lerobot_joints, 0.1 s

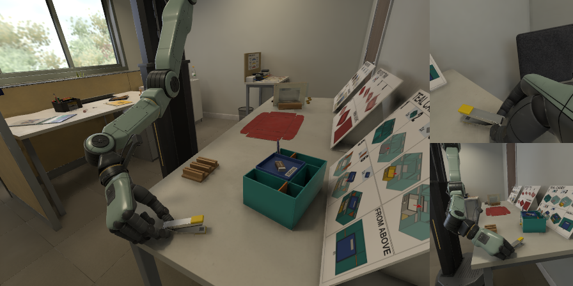R joints 67 28 48 58 -60 -27, 504 -479 796, 52 48 -71, 67 -74 0, 6, tips 21 37 148, 21 73 149, 8 52 88, -13 48 78. Torso joints 686. Base. Camera 832 -624 1154, -64 64 -41, 73 68 -7
{"j1.pos": 67.4, "j2.pos": 28.4, "j3.pos": 48.0, "j4.pos": 57.8, "j5.pos": -60.2, "j6.pos": -27.4, "grip.pos": 5, "thumb_x.pos": 21.2, "thumb_y.pos": 37.4, "thumb_z.pos": 148.1, "index_x.pos": 21.2, "index_y.pos": 72.8, "index_z.pos": 149.4, "middle_x.pos": 8.1, "middle_y.pos": 52.3, "middle_z.pos": 88.2, "ring_x.pos": -13.5, "ring_y.pos": 48.5, "ring_z.pos": 78.3, "t1.pos": 686.5, "forward.pos": 0.0, "left.pos": 0.0, "turn_left.pos": 0.0}

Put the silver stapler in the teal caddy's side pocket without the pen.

{"j1.pos": 67.4, "j2.pos": 27.8, "j3.pos": 50.2, "j4.pos": 57.1, "j5.pos": -60.9, "j6.pos": -26.0, "grip.pos": 0, "thumb_x.pos": 20.3, "thumb_y.pos": 44.9, "thumb_z.pos": 146.7, "index_x.pos": 22.2, "index_y.pos": 66.4, "index_z.pos": 148.0, "middle_x.pos": 8.1, "middle_y.pos": 51.7, "middle_z.pos": 84.7, "ring_x.pos": -13.5, "ring_y.pos": 48.5, "ring_z.pos": 74.8, "t1.pos": 686.4, "forward.pos": 0.0, "left.pos": 0.0, "turn_left.pos": 0.0}
